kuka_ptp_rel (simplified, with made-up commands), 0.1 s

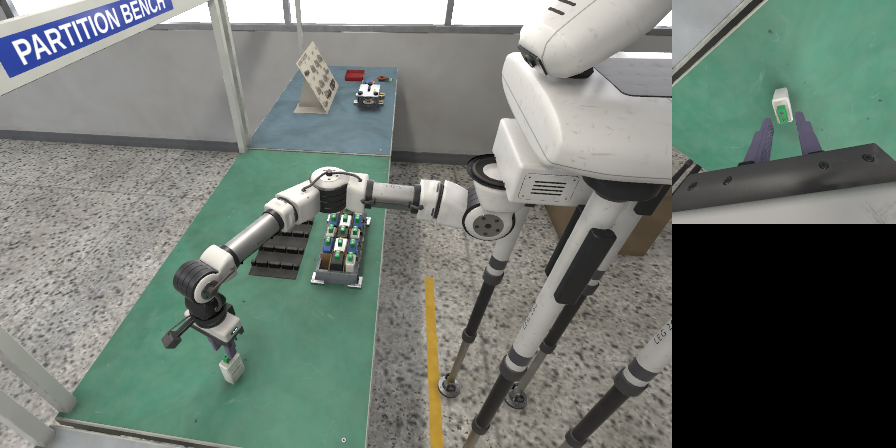R joints 8 93 -92 72 -87 89 -6, 793 291 118, 0 -1 -100, 94 -34 1, 31. Torso joints 652. Base. Camera 459 695 852, 14 -75 -64, -99 -16 -2

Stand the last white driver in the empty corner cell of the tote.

PTP_REL {A1 0.07, A2 -0.45, A3 -0.35, A4 0.16, A5 -0.33, A6 -0.50, A7 0.10}
